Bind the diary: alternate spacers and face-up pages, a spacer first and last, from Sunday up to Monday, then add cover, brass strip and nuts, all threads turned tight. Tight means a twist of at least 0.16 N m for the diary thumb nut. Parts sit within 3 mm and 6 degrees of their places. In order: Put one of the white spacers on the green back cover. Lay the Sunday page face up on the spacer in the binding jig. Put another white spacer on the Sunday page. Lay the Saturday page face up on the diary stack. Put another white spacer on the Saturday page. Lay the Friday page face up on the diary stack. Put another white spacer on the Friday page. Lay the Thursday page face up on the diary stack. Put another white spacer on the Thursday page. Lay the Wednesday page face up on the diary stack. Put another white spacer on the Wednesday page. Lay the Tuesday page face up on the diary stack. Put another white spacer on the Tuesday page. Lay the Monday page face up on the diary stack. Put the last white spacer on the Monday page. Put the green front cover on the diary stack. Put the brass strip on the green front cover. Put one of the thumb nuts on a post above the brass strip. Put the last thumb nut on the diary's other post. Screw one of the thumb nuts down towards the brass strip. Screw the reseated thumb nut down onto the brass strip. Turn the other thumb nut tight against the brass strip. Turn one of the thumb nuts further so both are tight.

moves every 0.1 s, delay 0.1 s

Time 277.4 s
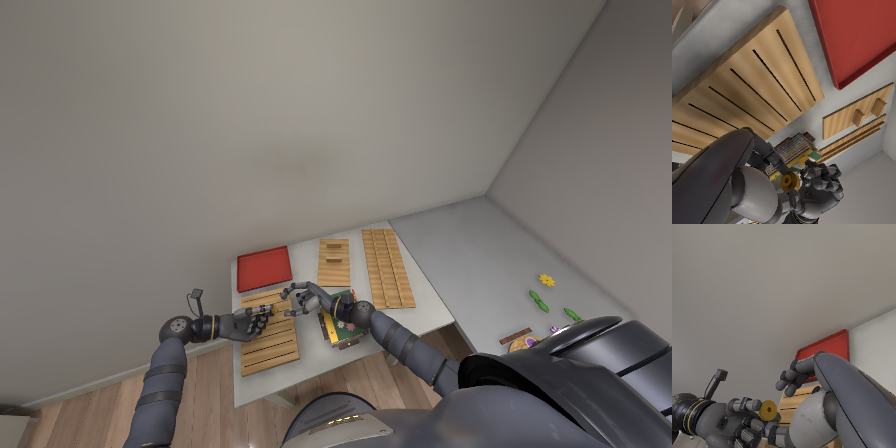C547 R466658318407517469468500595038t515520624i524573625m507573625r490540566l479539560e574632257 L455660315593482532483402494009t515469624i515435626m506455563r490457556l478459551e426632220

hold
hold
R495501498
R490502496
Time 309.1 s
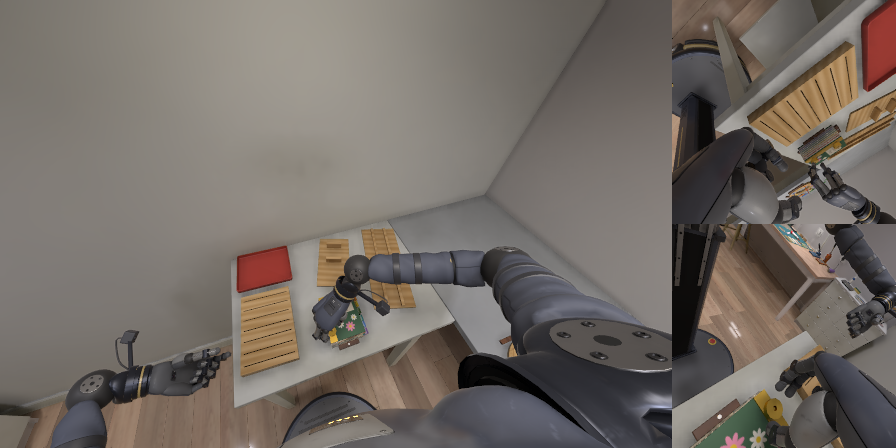C547 R499670304500600501432501427036t515522624i524572626m506573625r490540566l478539559e587599312 L431654285593483531484401494019t515477624i515429625m507457574r490460566l479461559e415625195

R499500501500452500500
R499500500500452499500
R499499500500452499500
R499499500500452499500
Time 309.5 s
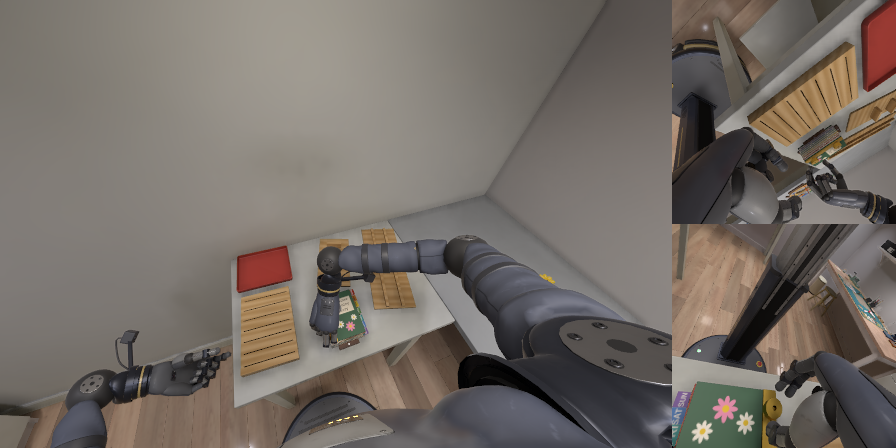C547 R499670304500600500497500400036t515522624i524572626m506573625r490540566l478539559e569599319 L431654285593483531484401494019t515477624i515429625m507457574r490460566l479461559e415625195

R500500500500452500500e460492509
R500502501500457500500
R500503501500465499500
R500506500500476499500
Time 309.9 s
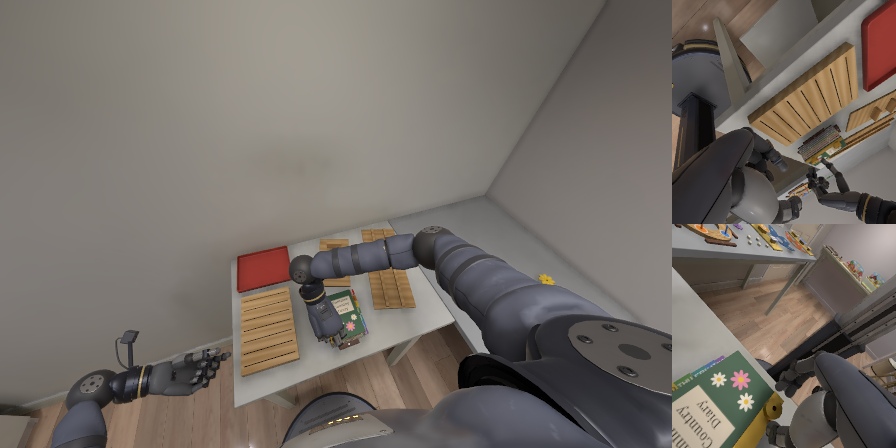C547 R499670305500600500561500421036t515522624i524572626m506573625r490540566l478539559e554596323 L431654285593483531484402494019t515477624i515429625m507457574r490460566l479461559e416625195

R500509500500488500500
R500509500
hold
hold
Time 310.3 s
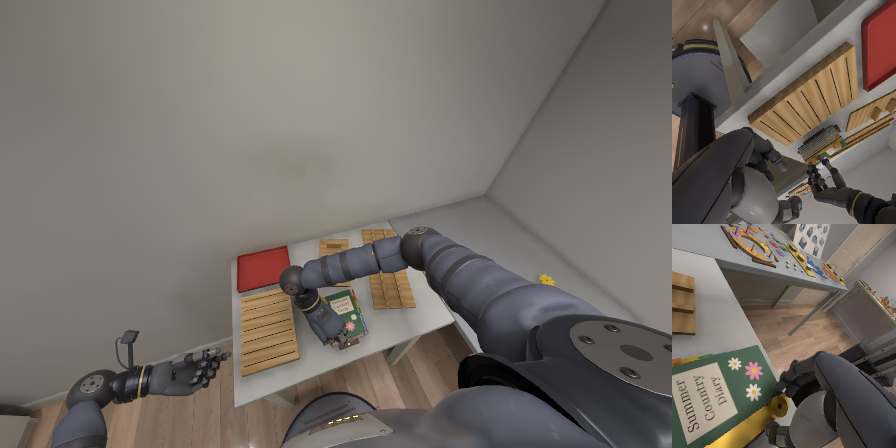C547 R499674305500600500577499437036t515522624i524572626m506573625r490540566l478539559e548597322 L431654285593483531484401494019t515477624i515429625m507457574r490460566l479461559e416625195

hold
Rt500507501i500491500m500492500
Rt500511501i500487500m500488500
Rt500511500i500488500m500488500
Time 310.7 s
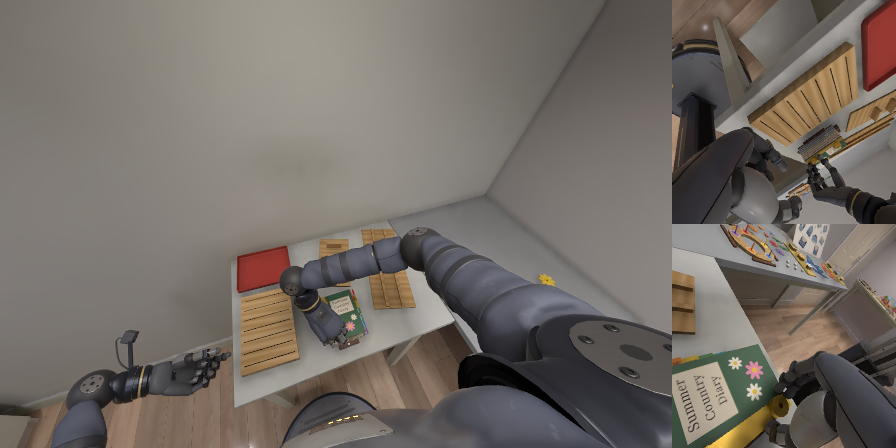C547 R499674305500600500577500436028t515525625i524567626m506568625r490540566l478539559e548597322 L431654285593483531484402494019t515477624i515429625m507457574r490460566l479461559e416625195

Rt500505500i499498500m500498500
Rt501505498i499496498m500498498
Rt502514495i498492497m499494497r500500497l501501498
Rt502521493i498488496m499490496
Rt502522493i498488496m500489496r500500497l501500497
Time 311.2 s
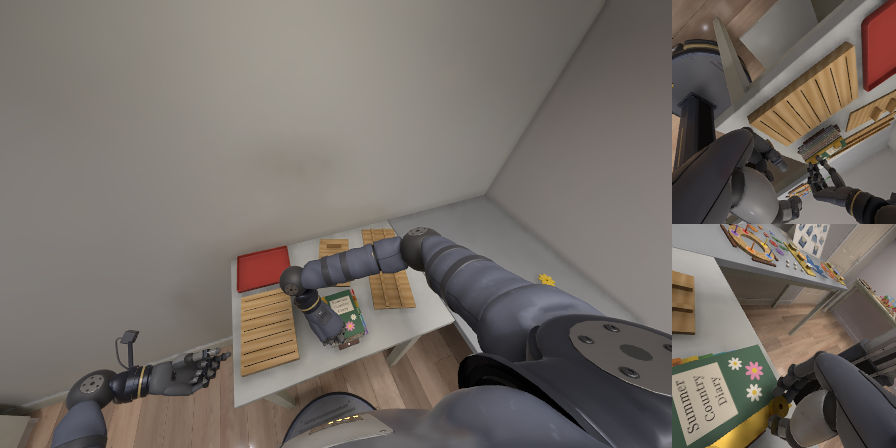C547 R499674305500600500577500436018t515530624i524562626m506564625r490540566l479539559e548597322 L431654285593483531484401494019t515477624i515429625m507457574r490460566l479461559e415625195

R500500499500503500500m500490496r500500497l500500498
R500500500500509500500r500500497l500500498
R500500500500518500500r500500497l500500498
R501500500500527500500r500500497l501501498
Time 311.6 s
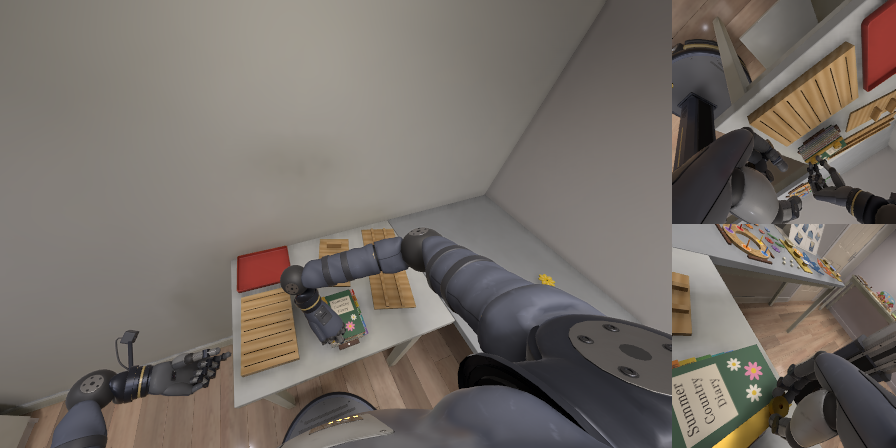C547 R499674305500600500573499432017t514531624i524562625m506563625r490540561l479540556e549597322 L431654285593483531484401494019t515477624i515429625m507457574r490460566l479461559e416625195

R501500500500533500500
R501499500501536500500t503521493r500501497l500501498e528503497
R501499500501537500500
R501500500500537501500
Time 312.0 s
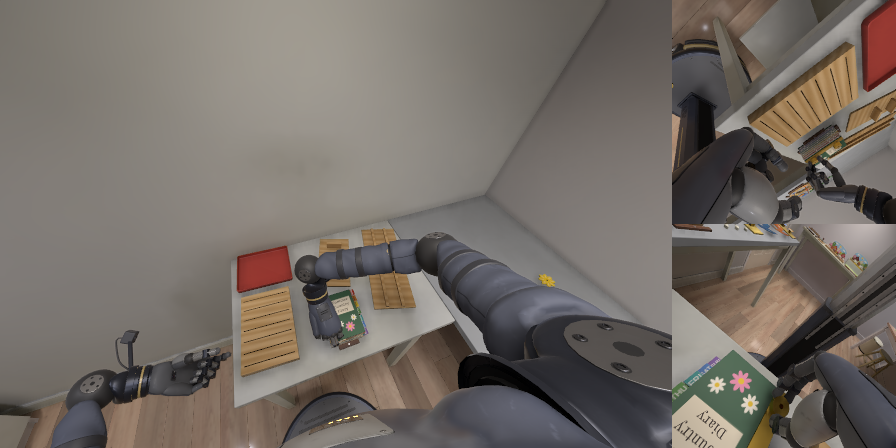C547 R499674305501600500535500406016t514531624i524561625m506563625r490540558l479541553e559599321 L431654285593483531484402494019t515477624i515429625m507457574r490460566l479461559e416625195

R500500499500537501500r499501499l500501499
R501500499500537500500
R501499499500537500500e533500490
R501499499500537500500t504521493r500502499l500500499
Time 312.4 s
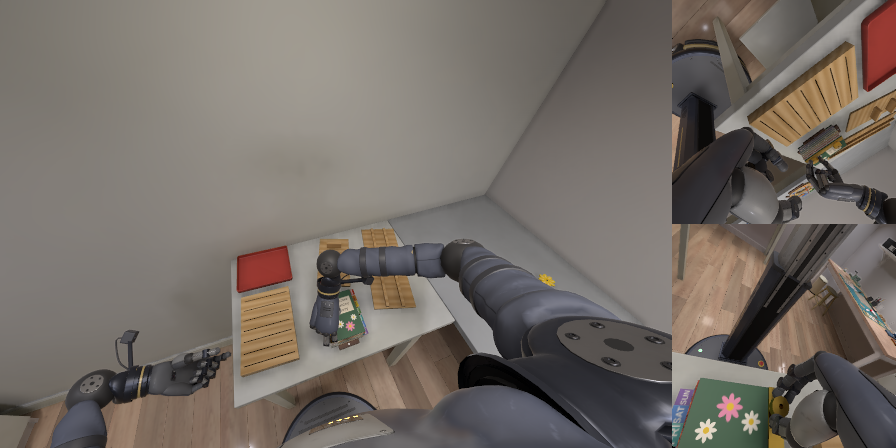C547 R499674305501600500481500402016t514531624i524561625m506563625r490541557l478542552e572601317 L431654285593483531484401494019t515477624i515429625m507457574r490460566l479461559e415625195

R500500499500537501500
R500500499501537501500
R501499499501537500500
R501499499500537500500
